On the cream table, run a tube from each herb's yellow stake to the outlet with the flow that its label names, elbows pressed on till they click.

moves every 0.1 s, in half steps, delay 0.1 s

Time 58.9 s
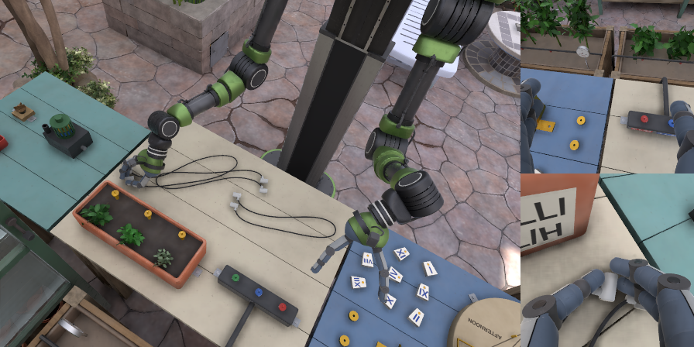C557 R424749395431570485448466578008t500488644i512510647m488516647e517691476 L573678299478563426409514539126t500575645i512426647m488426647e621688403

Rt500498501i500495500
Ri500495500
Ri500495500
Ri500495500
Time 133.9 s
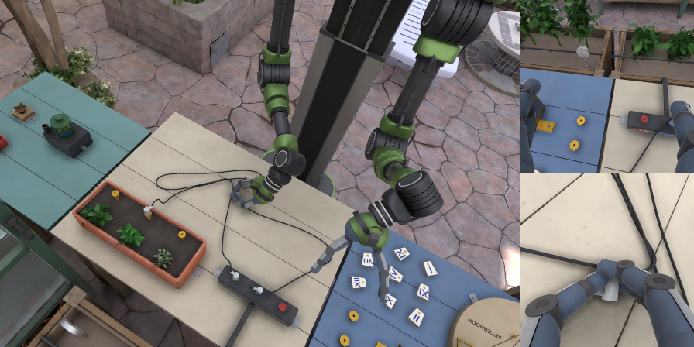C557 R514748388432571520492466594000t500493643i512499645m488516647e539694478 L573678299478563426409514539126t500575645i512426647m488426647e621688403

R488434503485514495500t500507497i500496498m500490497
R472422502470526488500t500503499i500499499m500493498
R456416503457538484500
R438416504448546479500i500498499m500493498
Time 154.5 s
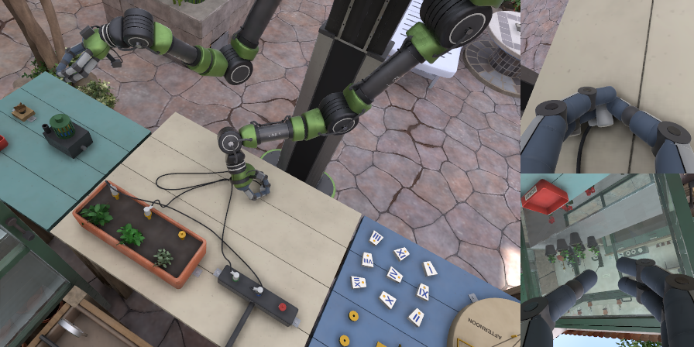C557 R392668426429545446554485417020t500481645i512518646m488518646e504688477 L538749393571570500466534412000t500508643i512500643m488484646e587683428

L499446497499496511500t500492497i500503499m500513495
L494422490500490522500t500497499i500499500m500509497
L482404478499478539500t500499500i500498501m500508498
L469392463498468555500
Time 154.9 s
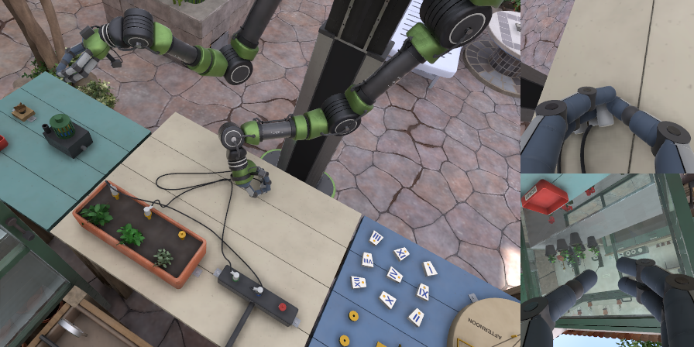C557 R392668426429545446554485417020t500481645i512518646m488518646e504688477 L537741393566575502466532411000t500509644i512499644m488484646e591686428

L451392445497462567500t500495498i500501500m500509497
L435396431492460572500t500495498i500501500m500508497
L419406419487460574500t500494497i500502499m500509496
L405416410482458574500t500492497i500503499m500510496
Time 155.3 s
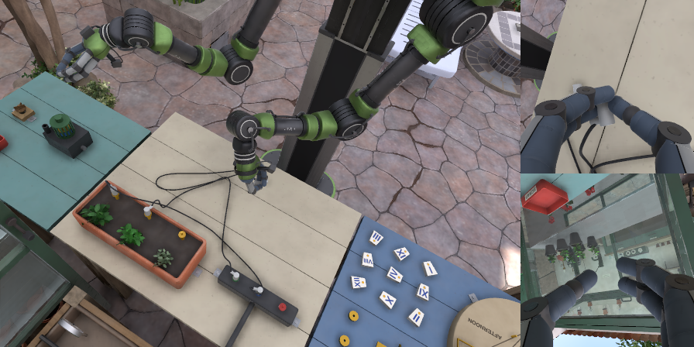C557 R392668426429545446554485417020t500481645i512518646m488518646e504688477 L528725384534594510476519405001t500509644i512499644m488485647e593686424

L397428404479458572500t500494497i500501499m500509496
L393440400474458572500t500496499i500499500m500508498
L390452396471460570500t500495498i500501500m500509497
L389466398467460569500t500493497i500502499m500510496
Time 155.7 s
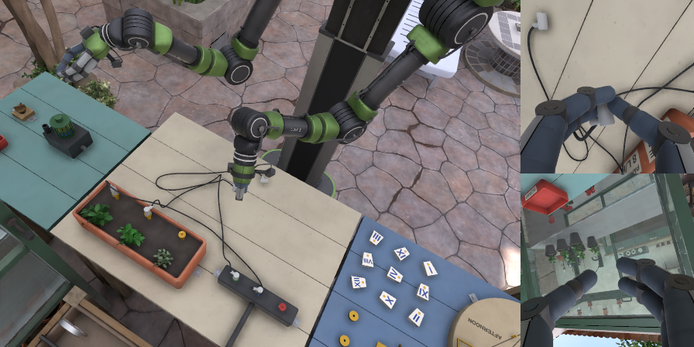C557 R392668426429545446554485417020t500481645i512518646m488518646e504688477 L510713369493600502495501400000t500509644i512498644m488485647e590684419

L391480399464458567500t500491496i500504498m500512495
L393494404460458565500t500489495i500505497m500513495
L400508412455458563500t500488494i500506497m500514494
L410520424454460558500
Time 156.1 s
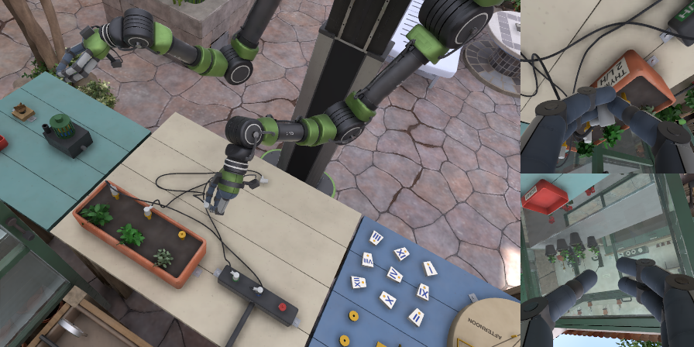C557 R392668426429545446554485417020t500481645i512518646m488518646e504688477 L491710351460589477521485403000t500508644i512500643m488485647e586681417

L431526445461470544500m500515494
L451524463473482529500t500489495
L476518482
Lt500492497i500503499m500513495
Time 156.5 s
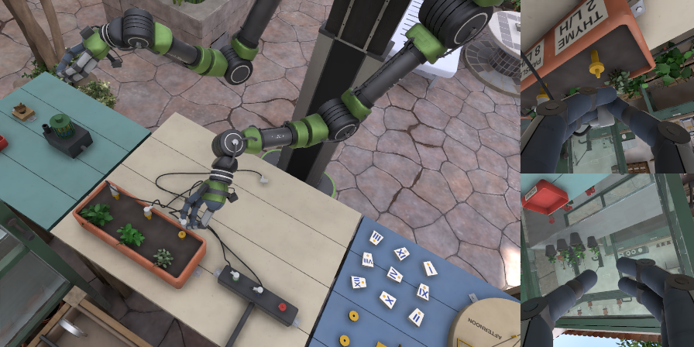C557 R392668426429545446554485417020t500481645i512518646m488518646e504688477 L479713341447571454541474413000t500508643i512500643m488485646e581678417

L501502498t500497499i500499501m500509497
L502500501499500502500t500498500i500498501m500508497
Lt500497499
hold
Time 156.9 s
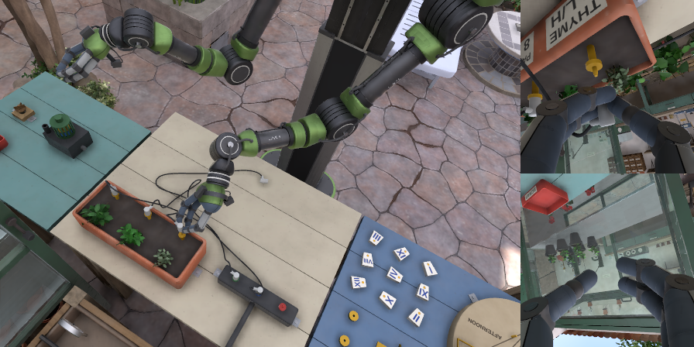C557 R392668426429545446554485417020t500481645i512518646m488518646e504688477 L479714341446569452542473413000t500509644i512499644m488485647e581678417

Lt500495498
hold
L505504503
L506512505498502499500
L506522505
